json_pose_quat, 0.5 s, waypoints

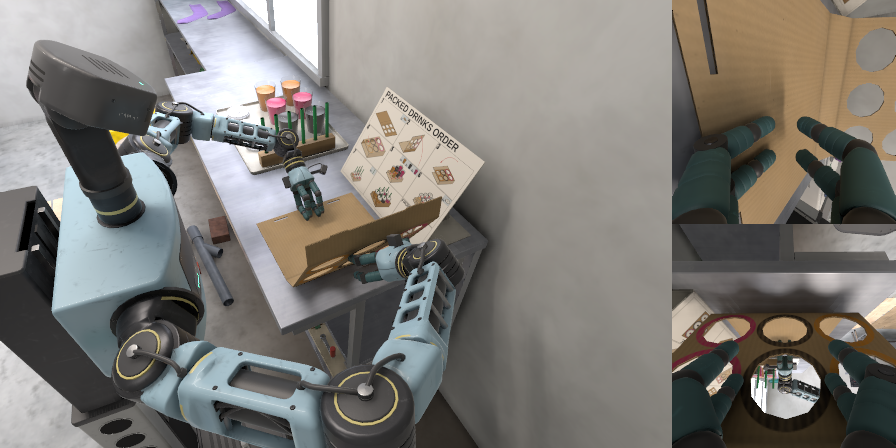R 477 -61 1048, -6 73 -68, -100 -8 0, 83, tips 19 -50 131, 19 50 131, -19 50 131, -19 -50 131. L 448 257 917, 7 -82 -57, 5 -57 82, 19, tips 19 20 131, 19 -16 130, -19 -16 130, -19 20 131. Base. Camera 177 -540 1698, 28 66 -70, 92 -38 1
{"right": {"position": [0.477, -0.061, 1.048], "rotation": [0.271, -0.675, 0.620, 0.294], "gripper": 0.083, "thumb": [0.019, -0.050, 0.131], "index": [0.019, 0.050, 0.131], "middle": [-0.019, 0.050, 0.131], "ring": [-0.019, -0.050, 0.131]}, "left": {"position": [0.448, 0.257, 0.917], "rotation": [0.462, 0.886, 0.037, 0.021], "gripper": 0.019, "thumb": [0.019, 0.020, 0.131], "index": [0.019, -0.016, 0.130], "middle": [-0.019, -0.016, 0.130], "ring": [-0.019, 0.020, 0.131]}, "base": [0.000, 0.000, 0.000]}

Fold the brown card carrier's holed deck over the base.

{"right": {"position": [0.467, 0.054, 1.070], "rotation": [0.248, -0.684, 0.629, 0.272], "thumb": [0.019, -0.050, 0.132], "index": [0.019, 0.050, 0.132], "ring": [-0.019, -0.051, 0.131]}, "left": {"position": [0.448, 0.257, 0.914], "rotation": [0.462, 0.886, 0.037, 0.020], "gripper": 0.026, "index": [0.019, -0.023, 0.131], "middle": [-0.019, -0.023, 0.131]}}
